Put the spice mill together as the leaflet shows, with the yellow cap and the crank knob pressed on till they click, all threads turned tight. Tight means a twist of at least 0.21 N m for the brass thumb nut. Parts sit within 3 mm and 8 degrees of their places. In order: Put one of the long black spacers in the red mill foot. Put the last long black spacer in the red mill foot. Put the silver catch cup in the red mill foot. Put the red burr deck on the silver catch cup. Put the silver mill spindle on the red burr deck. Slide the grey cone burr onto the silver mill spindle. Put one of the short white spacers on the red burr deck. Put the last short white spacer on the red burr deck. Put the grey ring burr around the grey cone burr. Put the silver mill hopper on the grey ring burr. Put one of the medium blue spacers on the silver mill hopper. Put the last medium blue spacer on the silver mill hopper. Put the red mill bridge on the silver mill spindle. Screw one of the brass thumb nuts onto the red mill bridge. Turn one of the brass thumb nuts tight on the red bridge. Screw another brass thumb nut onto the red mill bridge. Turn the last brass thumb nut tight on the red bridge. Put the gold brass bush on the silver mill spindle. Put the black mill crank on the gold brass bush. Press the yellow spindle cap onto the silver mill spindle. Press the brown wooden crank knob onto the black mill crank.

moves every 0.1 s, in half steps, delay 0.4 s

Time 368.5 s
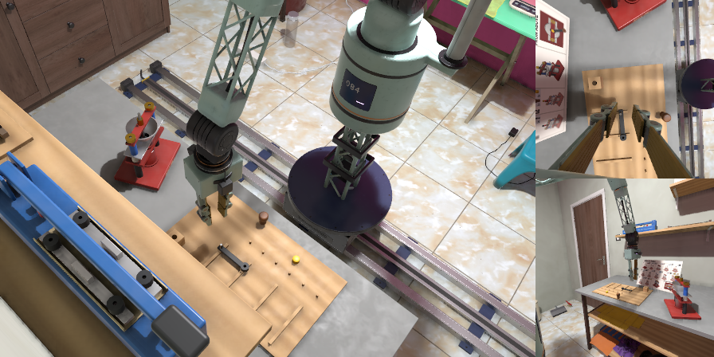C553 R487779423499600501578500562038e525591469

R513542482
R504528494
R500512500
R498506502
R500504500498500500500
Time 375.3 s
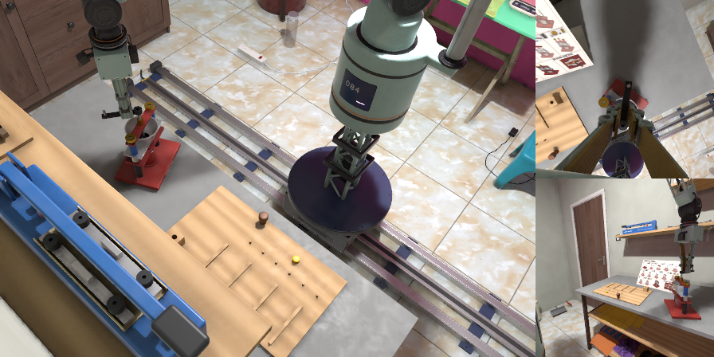C553 R417751493500600500474500596015e495583523

hold
hold
R500508500
R500516500
R500520500
R500516500500500500515
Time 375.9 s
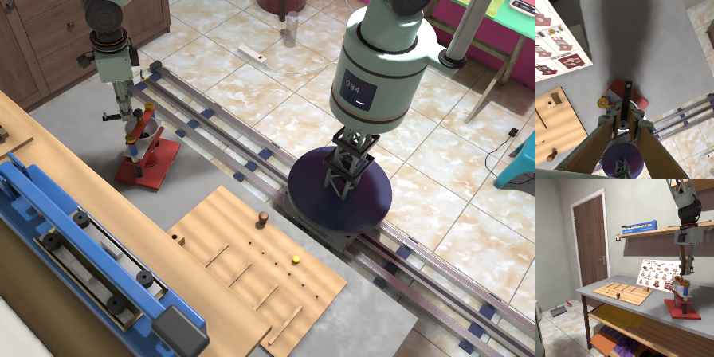C553 R417753493500600500474500596015e494584523

hold
R500502500
hold
hold
hold
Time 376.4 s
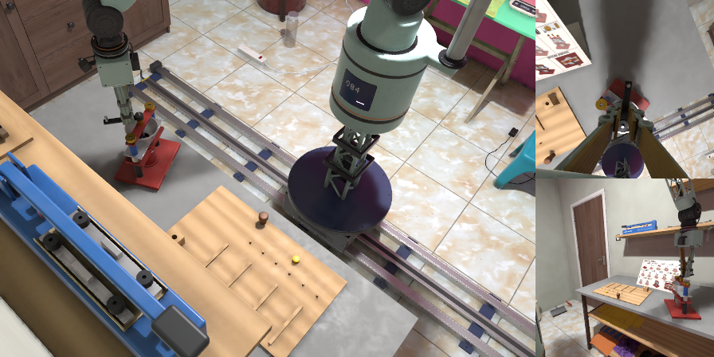C553 R417757493500600500474500596015e493586522

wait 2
R500486500
R502470498
R504444496
R510430494500500500514
R525440485500496500500
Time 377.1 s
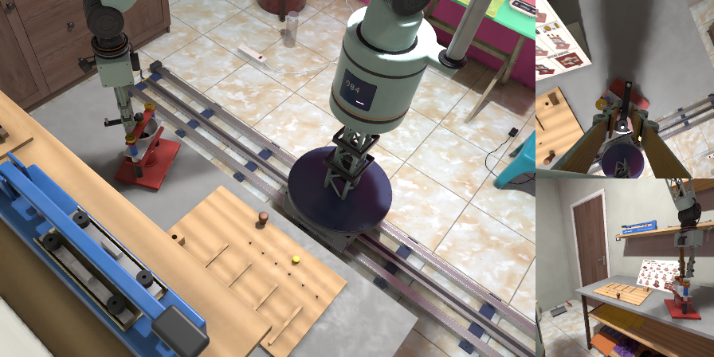C553 R417757493500600500474500596030e493586522

R539464473500494498500
R537490471500494498500
R537506475500494498500
R545516470500492498500
R562522458500488498500
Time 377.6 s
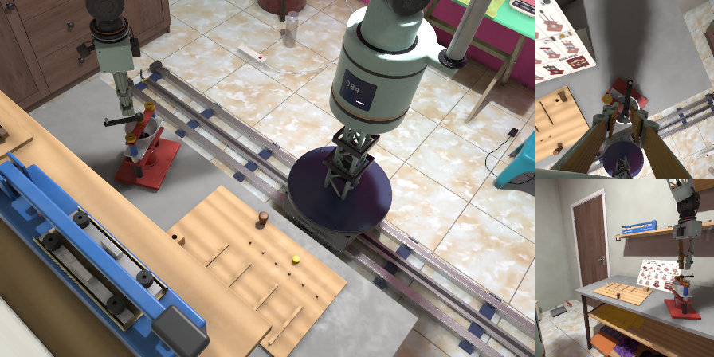C553 R420743492499600500473500596030e500577523

R580530445500486500500
R596534437500484500500
R603538432500482498500
R601538432500480498500
R600538434498482498500
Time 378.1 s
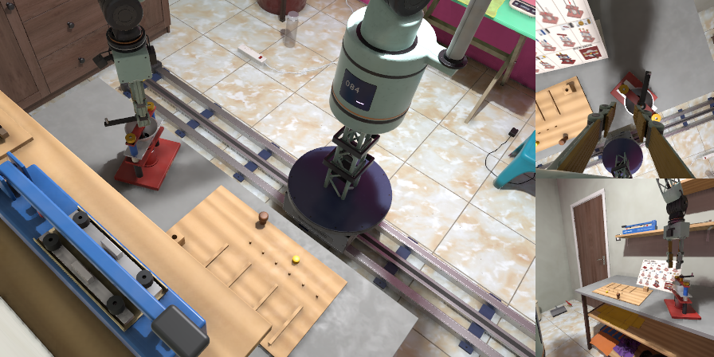C553 R432745483500600500465500594044e506574518

R603540432498482496500
R603540432498482496500
R601540432498480498500
R598538433498482498500
R601538432498482496500
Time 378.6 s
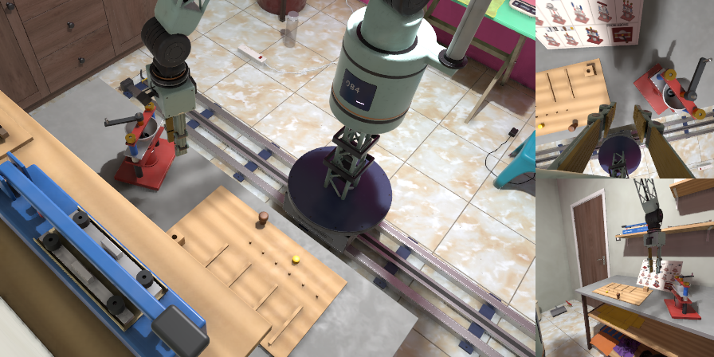C553 R462756464499600500449499586044e518573499

R601538432498482496500
R601538432498482498500
R601538432498482498500
R601540432498480496500
R601540432498480496500
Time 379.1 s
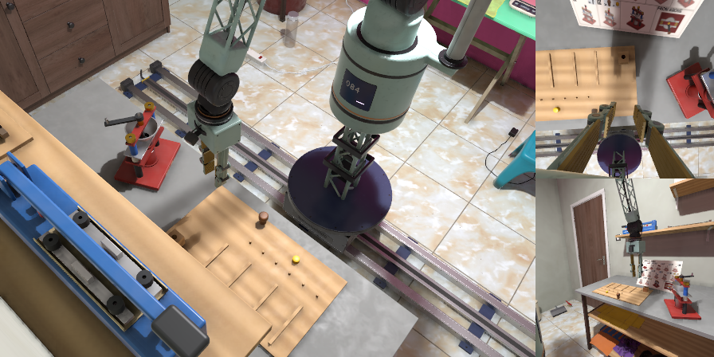C553 R486766447499600501436499577044e526576485

R601540432498482498500
R601538432496482498500
R601538432496482498500
R596544433498482498500
R588550437498484496500
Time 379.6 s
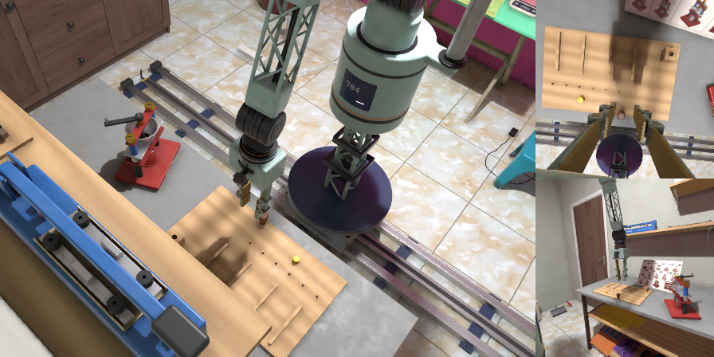C553 R516777428499600501423498563044e544584462

R564556458498490496500
R535556475496494498500
R514546489
R504530496
R500514500
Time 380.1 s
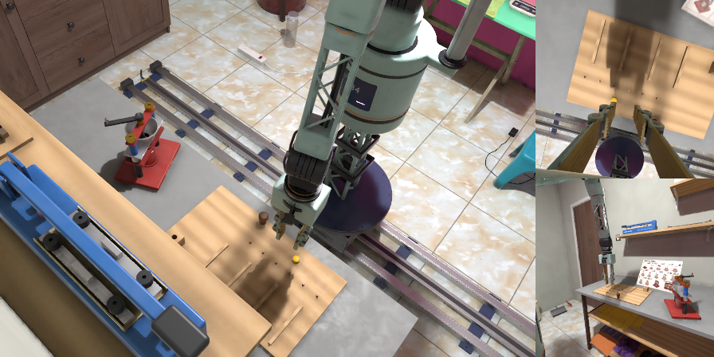C553 R539788412499600501414498551044e557592447

R500508500
hold
hold
hold
R500506502
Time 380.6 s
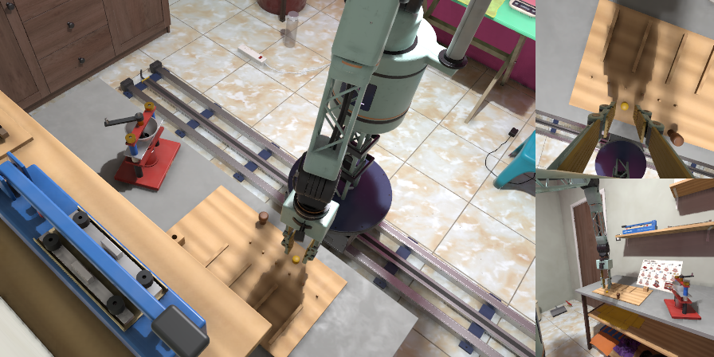C553 R544798409499600500413499549044e559600441

R500516502
R500528500
R500536500
R500530500
R500520500
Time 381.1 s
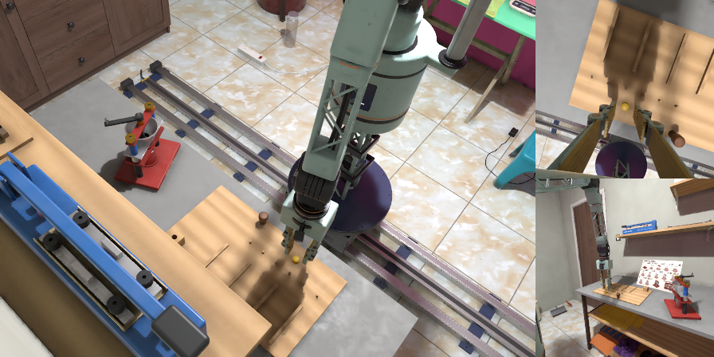C553 R544799409500600500413500549044e558601440

R500508500
hold
R500500500
R500500500500500500467
hold
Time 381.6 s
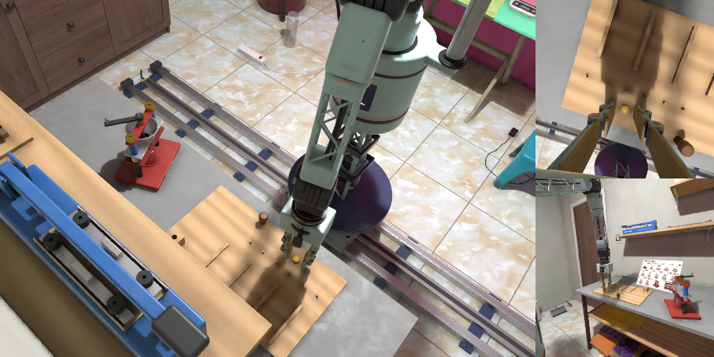C553 R544806409500600500413500549044e557607437

hold
hold
hold
hold
hold
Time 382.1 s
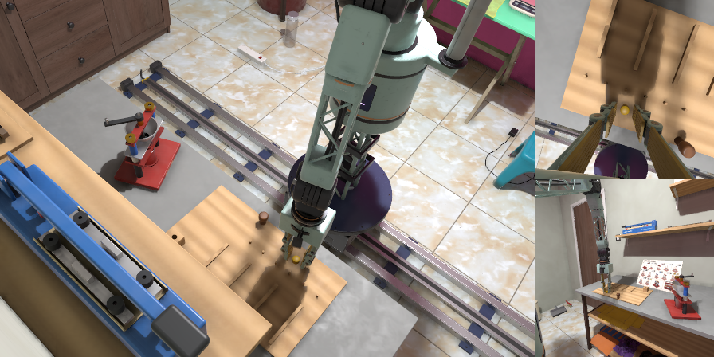C553 R544806409500600500413500549034e557608437

hold
R500488500
R496470502
R484446511500502500500
R467432525500506498500
R440432544500512498500
R420442561502516498500
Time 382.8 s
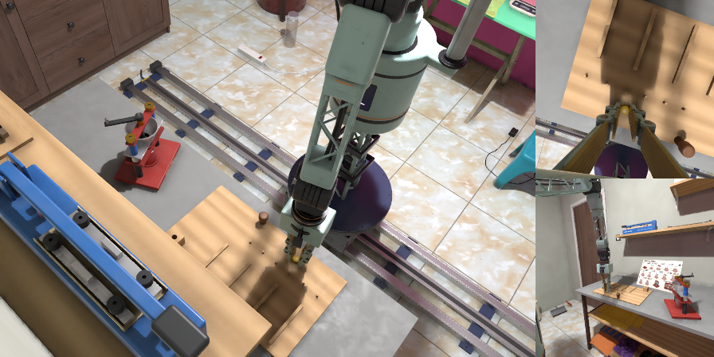C553 R544805409500600500413500549021e557605438

R407452569502518498500
R403452571504518500500
R403454571504520502500
R405456571504520502500
R403454573504518502500
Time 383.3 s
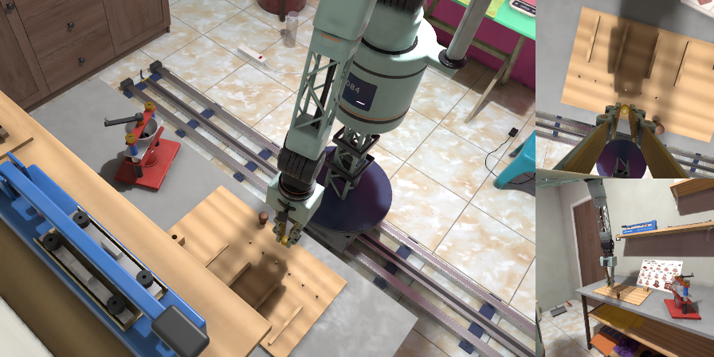C553 R533790418500600499417501556021e550593450

R403454573504518502500
R403454571502520502500
R405454571502520502500
R405454571504518502500
R403454571504518502500
